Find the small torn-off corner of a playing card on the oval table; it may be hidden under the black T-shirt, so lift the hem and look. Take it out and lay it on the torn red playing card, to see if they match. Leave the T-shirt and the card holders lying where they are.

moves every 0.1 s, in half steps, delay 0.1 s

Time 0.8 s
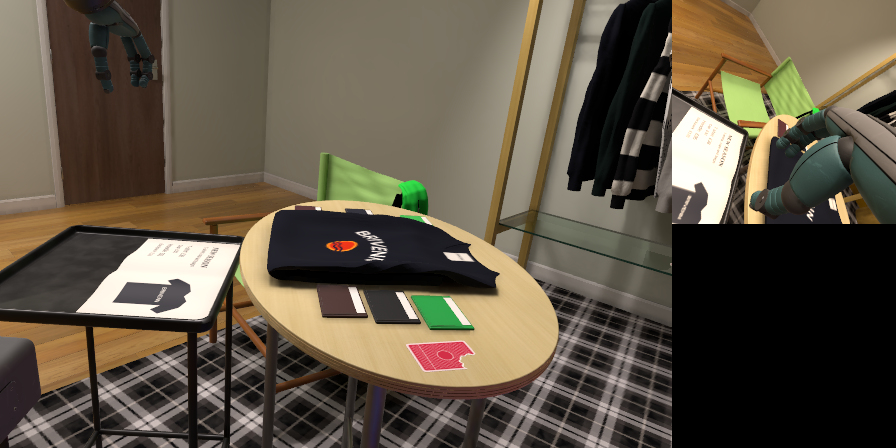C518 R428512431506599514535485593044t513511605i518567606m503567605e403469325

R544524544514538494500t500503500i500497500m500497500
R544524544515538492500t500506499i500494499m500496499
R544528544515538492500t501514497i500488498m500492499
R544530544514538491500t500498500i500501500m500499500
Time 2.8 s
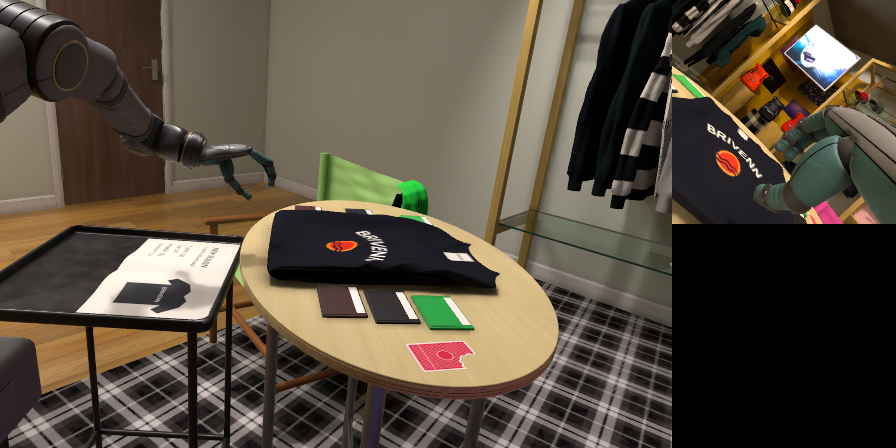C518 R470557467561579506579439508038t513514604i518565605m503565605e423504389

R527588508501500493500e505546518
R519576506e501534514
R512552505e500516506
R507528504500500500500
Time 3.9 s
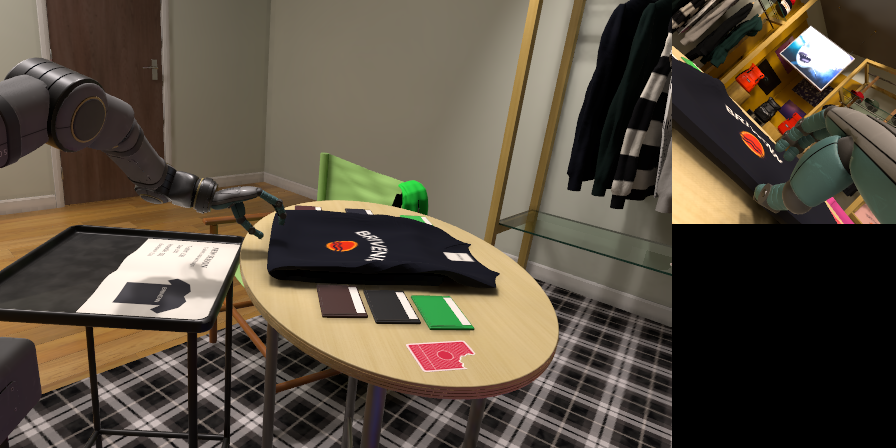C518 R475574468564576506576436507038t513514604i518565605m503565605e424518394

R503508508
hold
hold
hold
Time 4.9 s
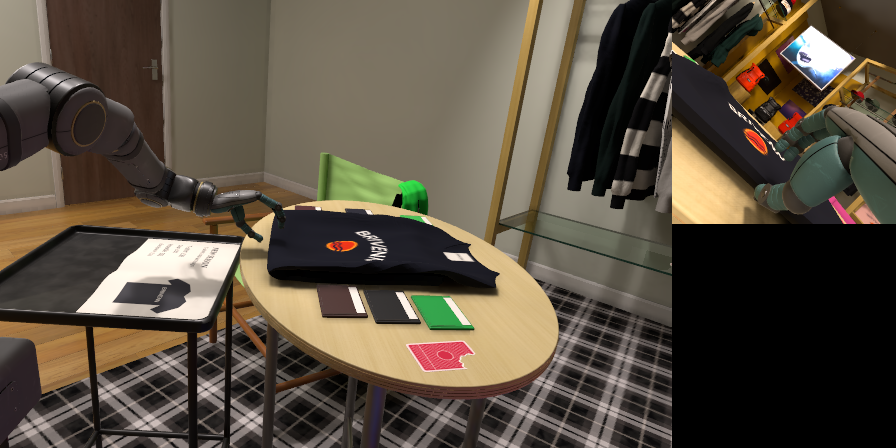C518 R475576468564576506576436507038t513514604i518565605m503565605e424520394

R500516506
R502516504
R502518504
R503518505
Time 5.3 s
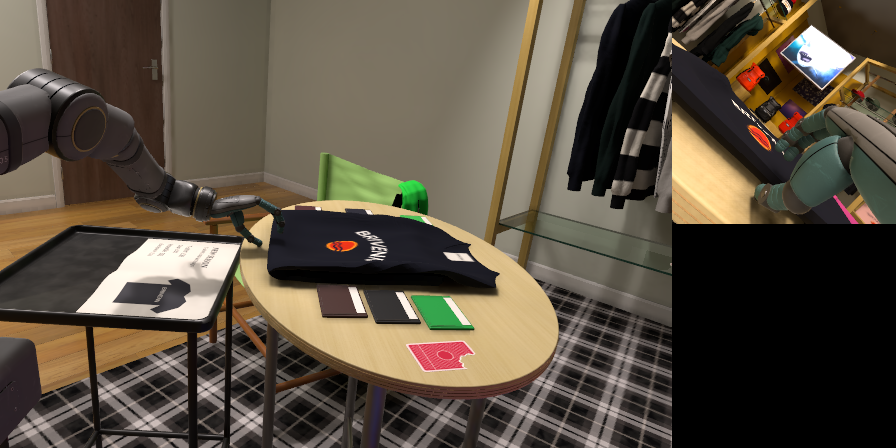C518 R475579468564576506576436507038t513514604i518565605m503565605e424522395

R503518505
R503502505t500498501
hold
Rt500495501
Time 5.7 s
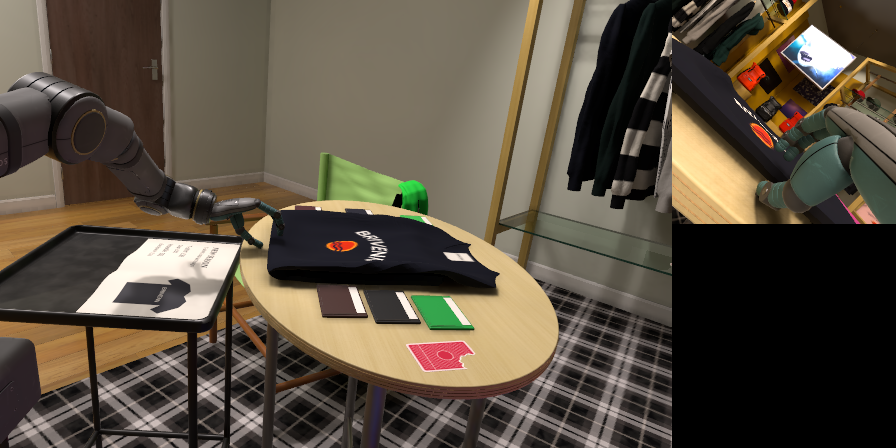C518 R475579468564577506576436507036t513516604i518565605m503565605e424522395

R502504504
hold
Rt500497500
R504504504
R513502506t499496500
R523500507
R533500508
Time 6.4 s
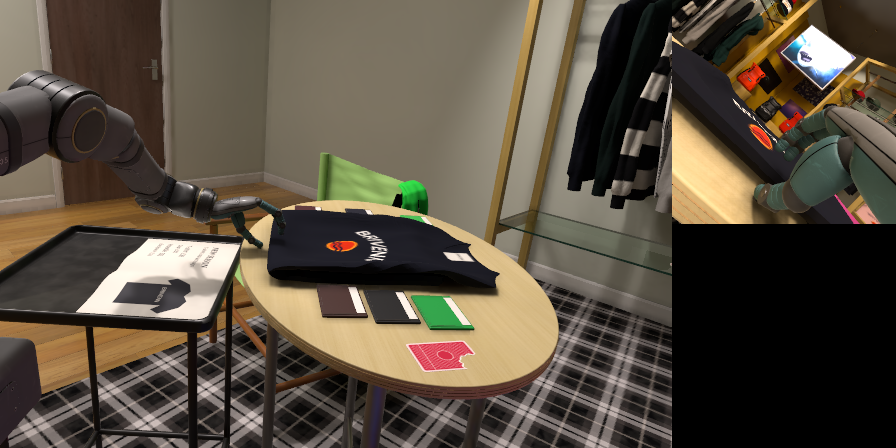C518 R476579468564577506576436507039t513513605i518565605m503565605e424522395

R539500508t500504500i500496500m500496500
R539502508t500505500i500495500m500495500
R533504508t500506500i500495500m500495500
Rt500505500i500495500m500495500
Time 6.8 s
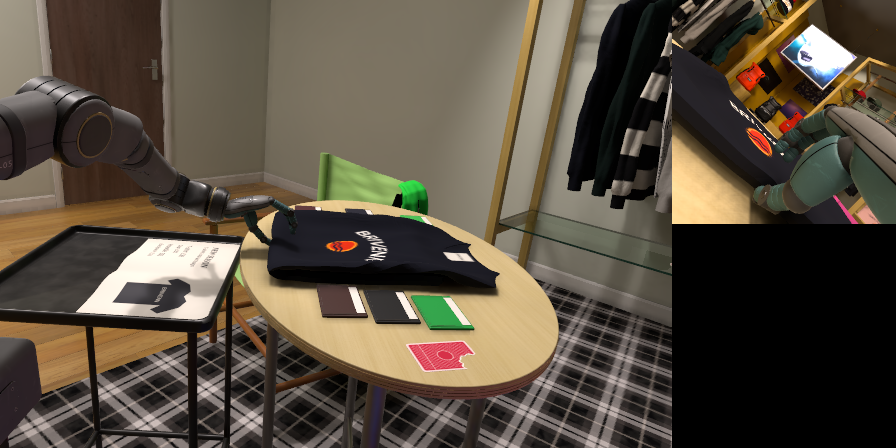C518 R482578469564576506576436507035t512514605i518562605m503562605e426523395

R510504506t500505500i500495500m500495500
Rt500505500i500495500m500495500
R503504505t500505500i500495500m500494500
Rt500505500i500495500m500494500
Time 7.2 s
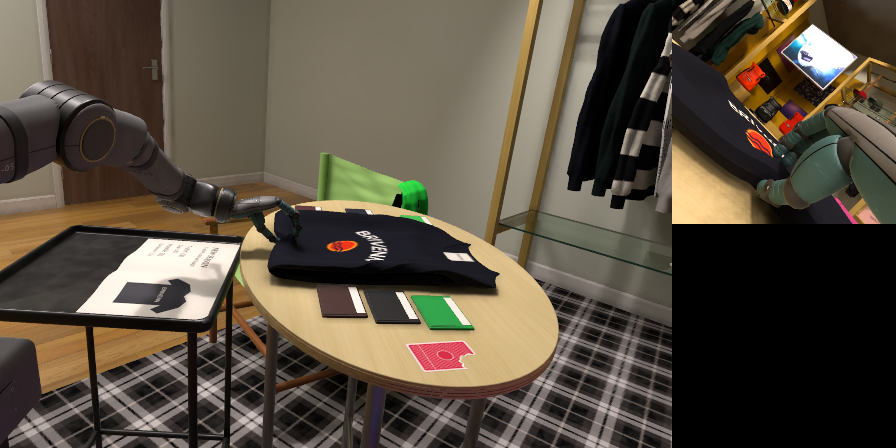C518 R484578469564576506576436507023t513520605i518555605m504555606e427524395

Rt500505500i500495500m500494500
Rt500505500i500495500m500494500
Rt500506500i500495500m500494500
Rt500506500i500495500m500494500
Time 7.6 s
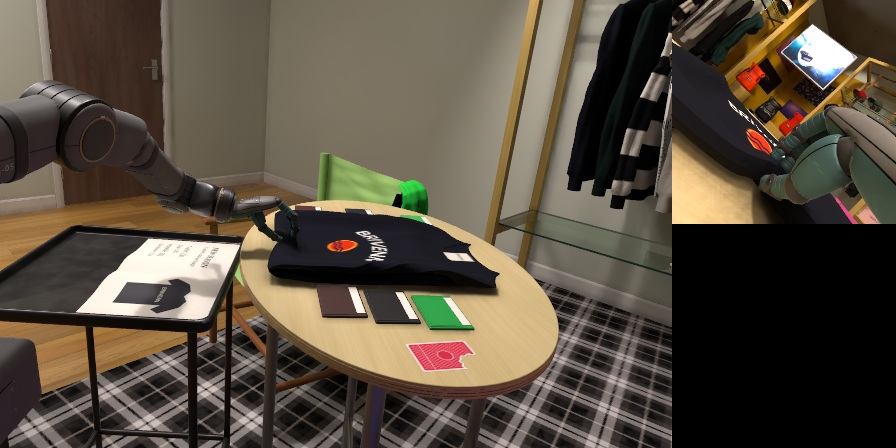C518 R484578469564576506576436507012t513525605i518550605m504549606e427524395

Rt500506500i500494500m500494500
Rt500507499i500494499m500494499
Rt500508499i500493499m500493499
Rt500504499i500493498
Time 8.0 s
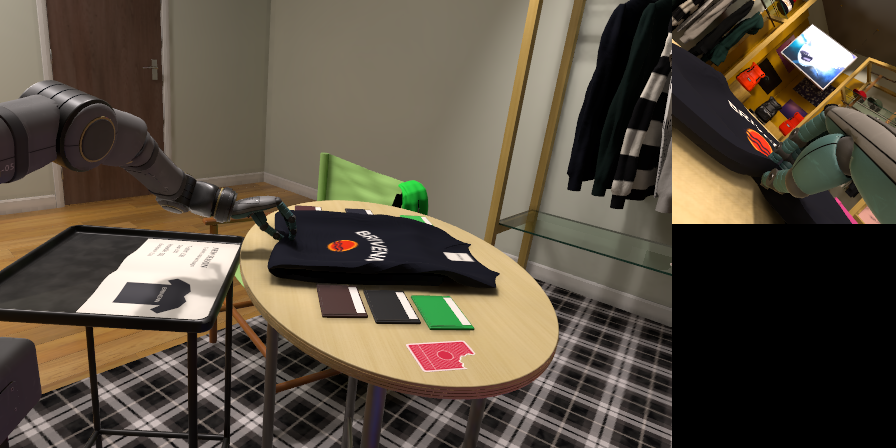C518 R484578469564576506576436507004t512528606i518546606m503544607e427524395

Ri500493498
Rt501513496i499493497m501494496
Rt503525492i498487495m501491495
Rt504534485i497481491m501489493
Rt505534484i497480490m501488493
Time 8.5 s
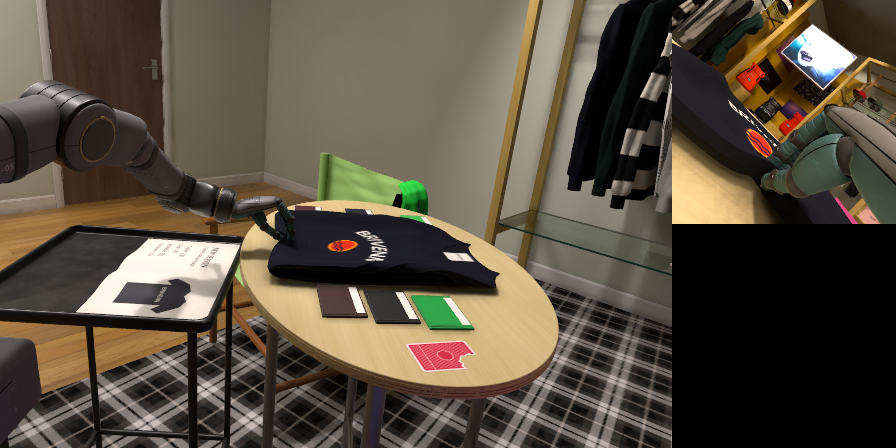C518 R484578469564576506576436507001t512528606i519543606m503541607e427524395

Rt505535484i496480490m501487493
hold
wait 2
R512476505501500511500
R523446504498500523500
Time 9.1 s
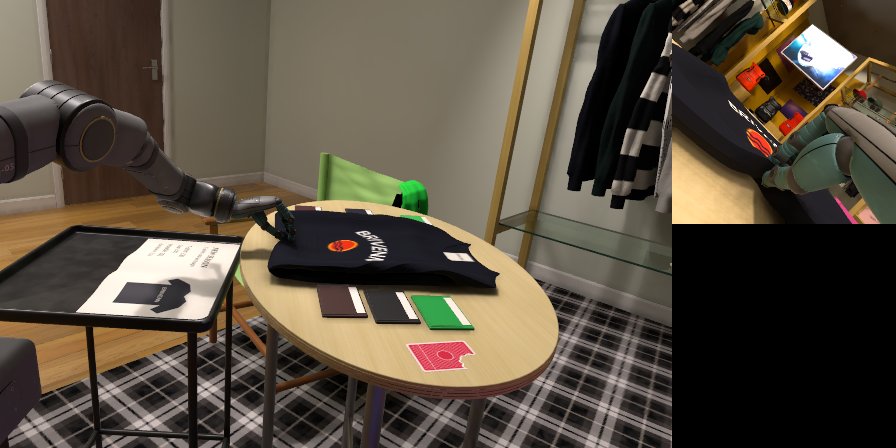C518 R484578469564577506576436507001t512529606i518543606m504542607e427524395

R534424504497500530500i497479489
R543420503496498534500m500486492
R551418503496494537500
R561418501495490539500
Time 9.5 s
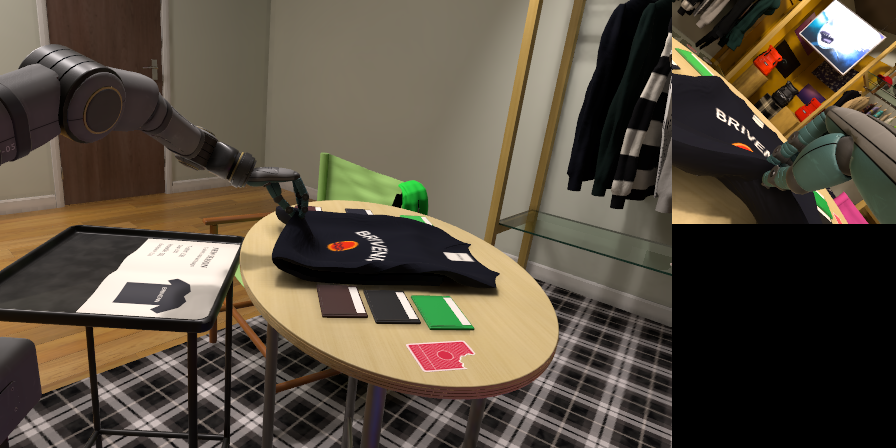C518 R490564469547588505587452508001t512529606i518543606m504542607e431514390

R574424499495484536500
R586438496496480529500
R600464490498478514500
R610490485501476499500e550488462
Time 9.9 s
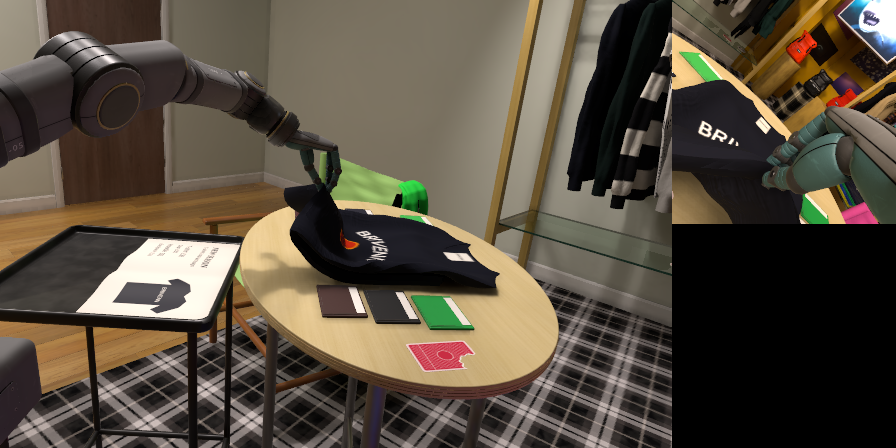C518 R505550466527596506594473521001t512529606i518543606m504541607e441512384

R615508482504476487500e551486455
R616518481506476481500
R612530479507478480500
R608546478509480478500
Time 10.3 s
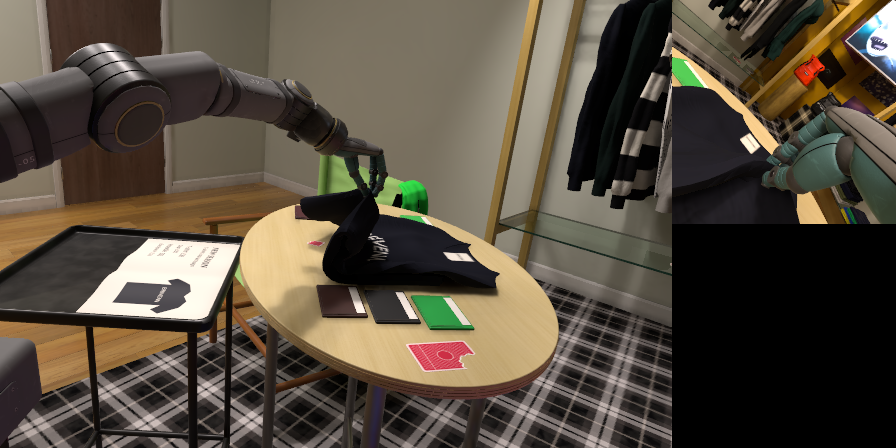C518 R527552461535593514586462534001t512529606i518543606m504541607e450514378

R598562480509482481500
R585574482509486481500
R573580487509488484500
R562576491508490485500t504534483
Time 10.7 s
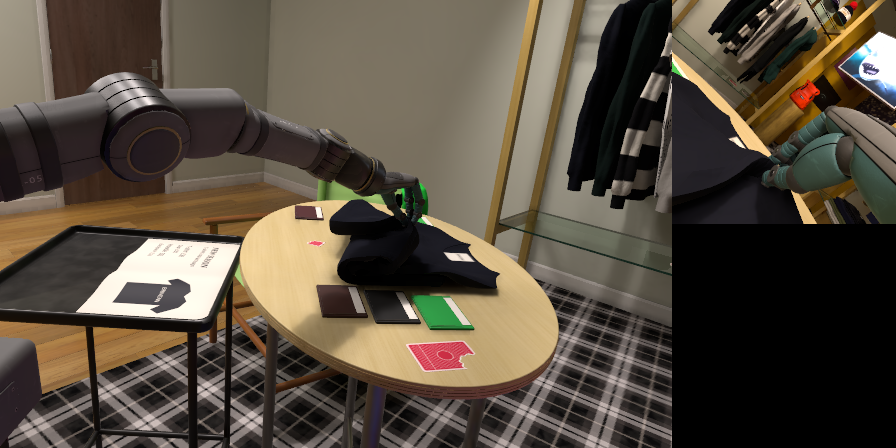C518 R541563457543587522578451539001t512529606i518543606m504541607e454520376

R541552499505494491500
Rt504533484m501487492
R512506511t503524490i499488494m500494495
Rt501504497i500505500m500508498
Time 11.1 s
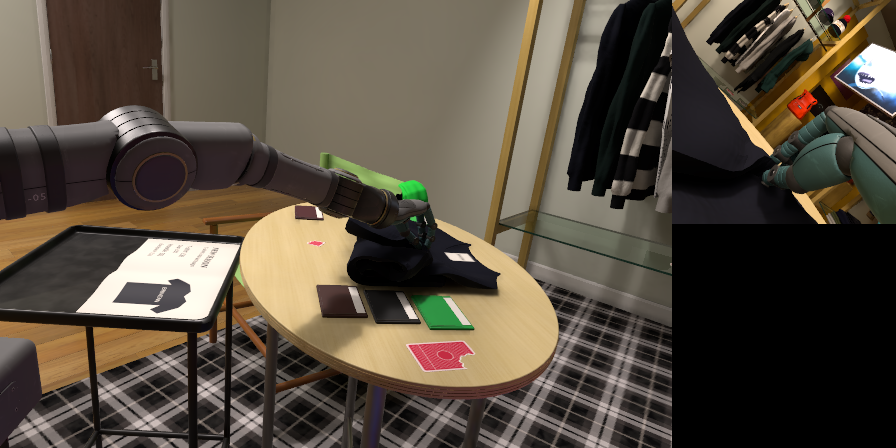C518 R546571455547584527574446540000t512530606i518544606m503542607e456527376

Rt500489499i499515500m501517499
Rt500487499i498516500m501515499
Rt500485499i498515498m500514499
Rt500493500i499507499m500506499
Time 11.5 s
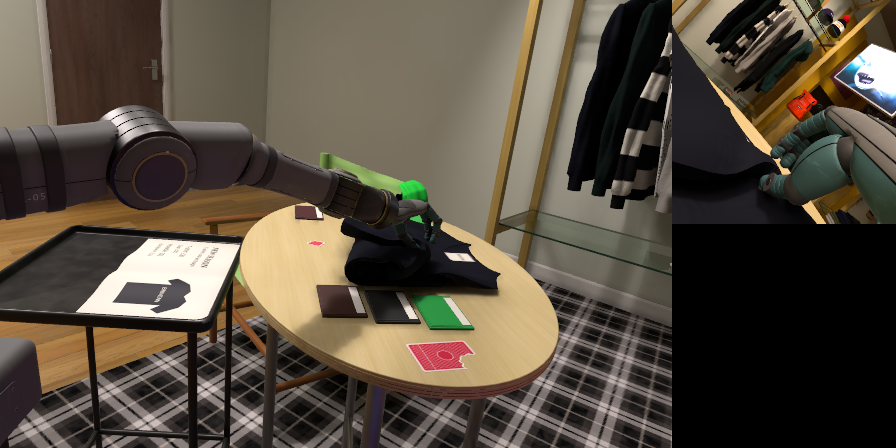C518 R546571455547584527574446540027t513519604i518559606m504559606e456527376

Rt500498500i500502500
hold
Ri500499500
Rt500501500i500499500
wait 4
R512504511
hold
hold
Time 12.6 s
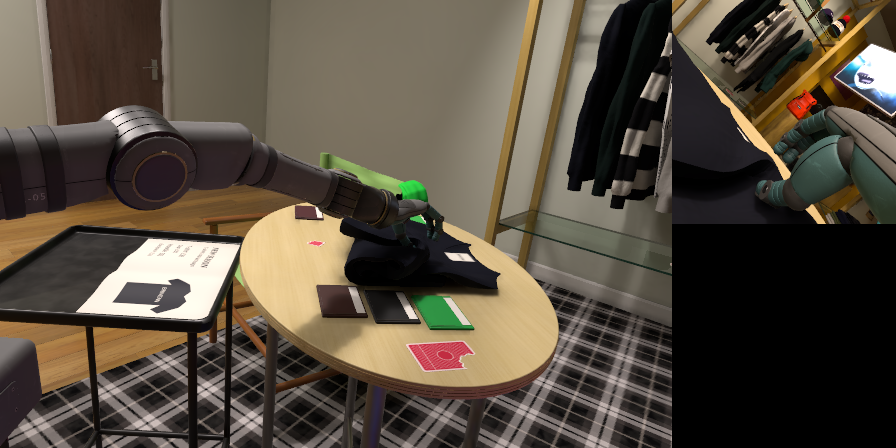C518 R546571455547584527574446540031t513518604i518561606m504561605e456528376

hold
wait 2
R501472501499500501500t500498500i500502500m500502500e503440481
R490444494496500504500t500492500i500508500m500508500
R468426493495498509500t500487500i500513500m500513500
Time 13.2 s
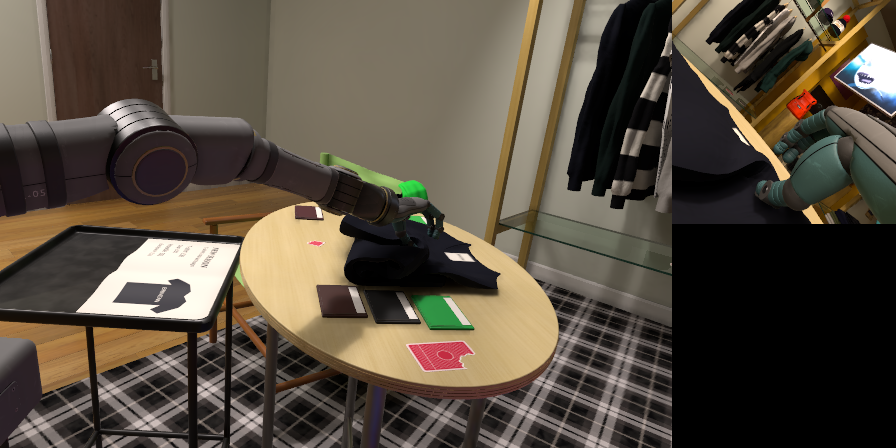C518 R546568454547585526574447540032t513517604i518562606m504562605e456526375

R449432500491498513500t500483500i500517500m500517500
R427444513487494521500t500481500i500518500m500518500
R412460523485490526500t500485499i500512500m500514500
R401474533482486529500i500506499m500509500
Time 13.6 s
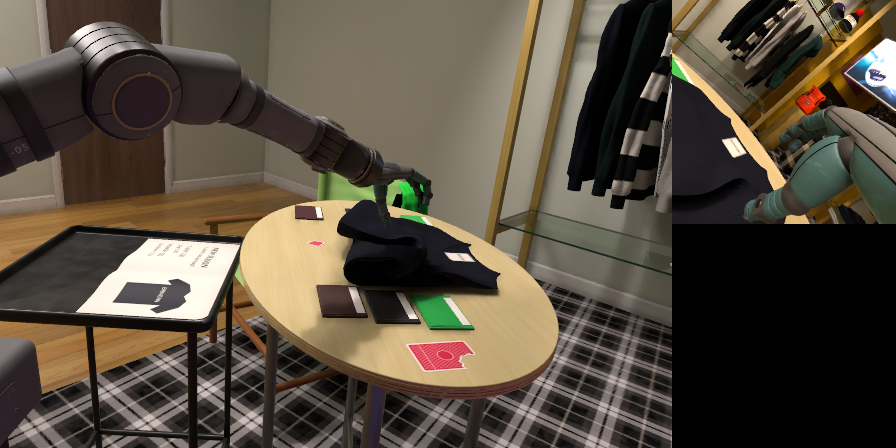C518 R534555453538590522578456545072t513497605i518583606m503582605e454508370

R397486540480486528500t500496499i500503499
R399500547483486525500
R403514555486486522500
R410528559487488518500
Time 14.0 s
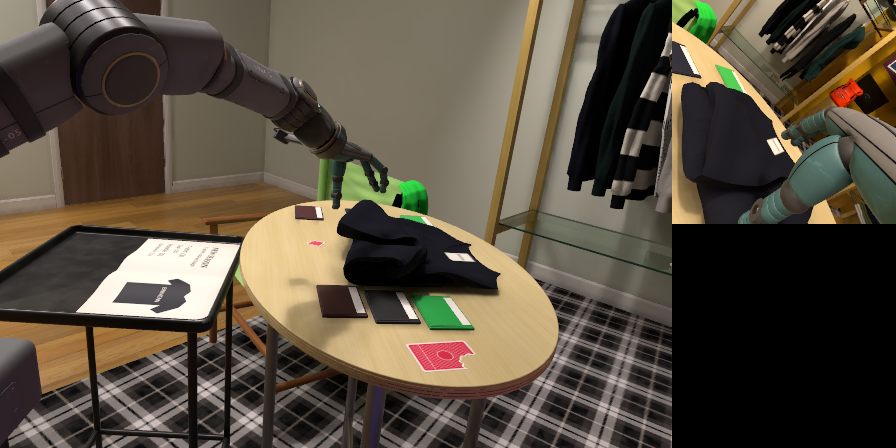C518 R511553461518597513579477557081t513491604i518585606m503588605e450503370

R417538563488488516500e487514526
R427548561488490516500
R437560556488492516500
R452570545488496516500
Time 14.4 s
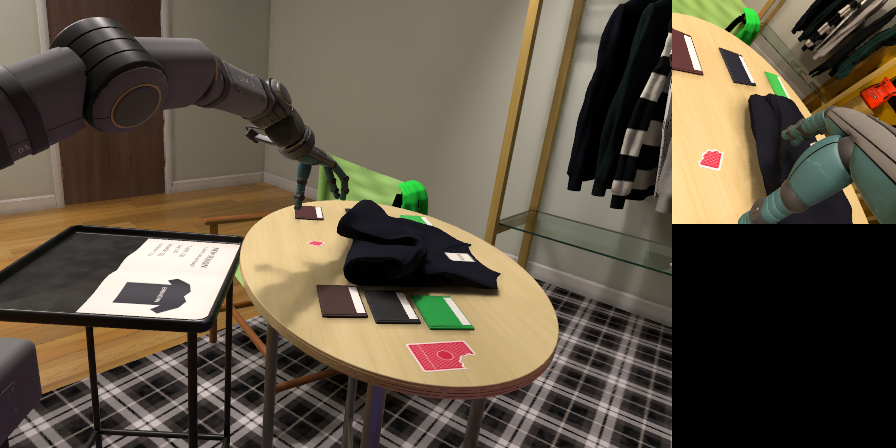C518 R495562471507600506577491563081t513491604i518585606m503588605e448511378

R469576532488498513500
R487574521489500512500
R498564514492500509500
R502542513
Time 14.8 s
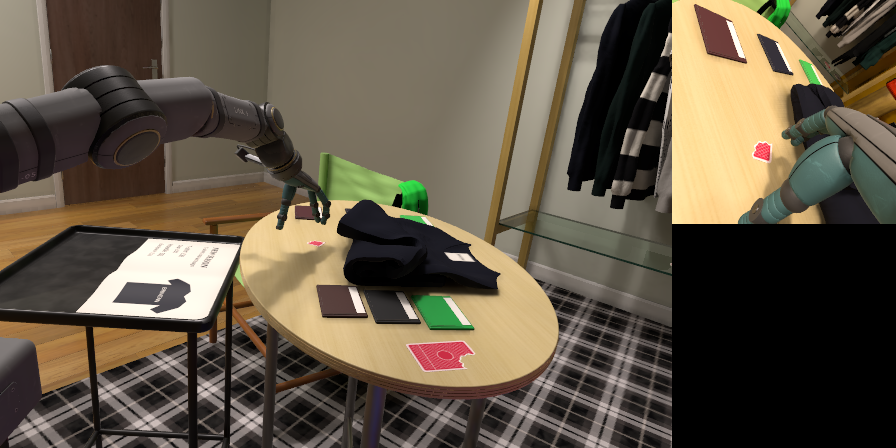C518 R490574474500600499577501564081t513491604i518585606m503588605e445519384

hold
hold
hold
R506506508
R506510511
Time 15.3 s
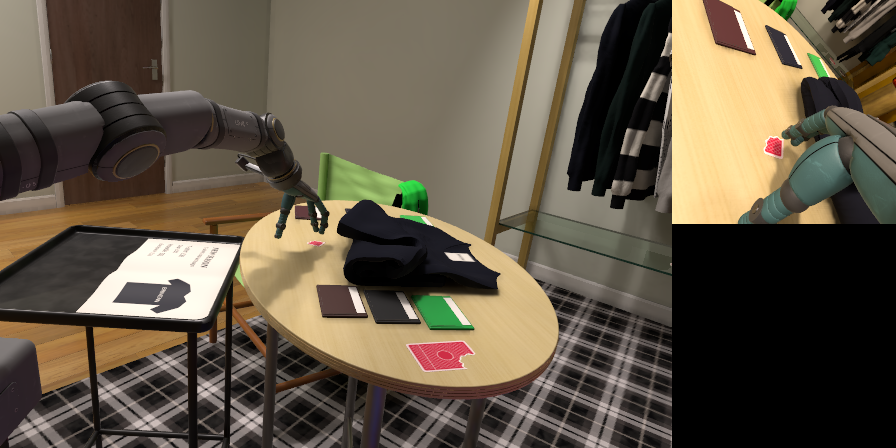C518 R490577474499600499577502564081t513491604i518585606m503588605e445523385

R508512512
R508514515
R508516515
R508516515
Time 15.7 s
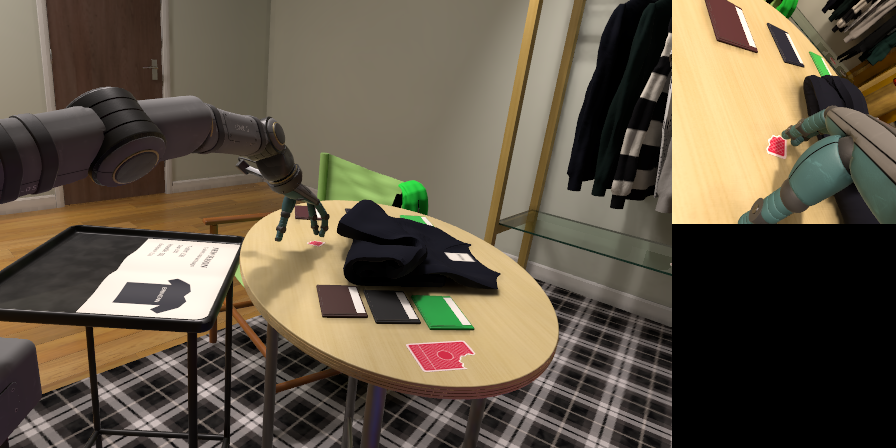C518 R490579475499600498577502564081t513491604i518585606m503588605e444526386

R508516515
R506514514
R505516512
R506516511
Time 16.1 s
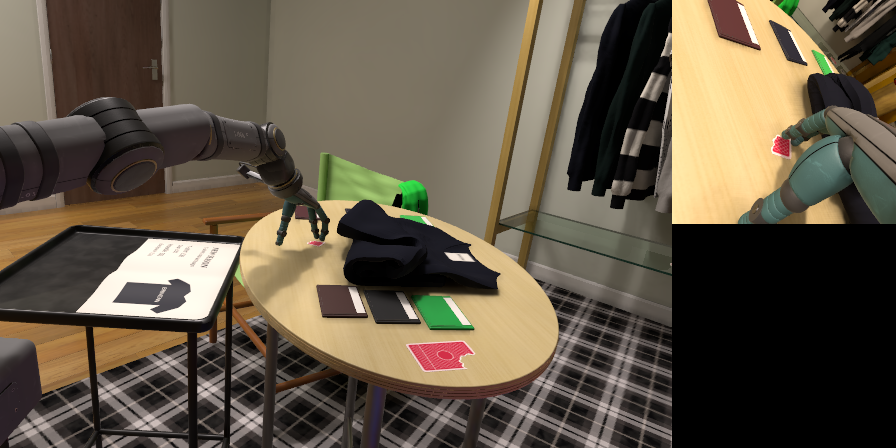C518 R490581475499600499577502564081t513491604i518585606m503588605e443528387

R506516511
R506516511
R506504511500500500500
hold
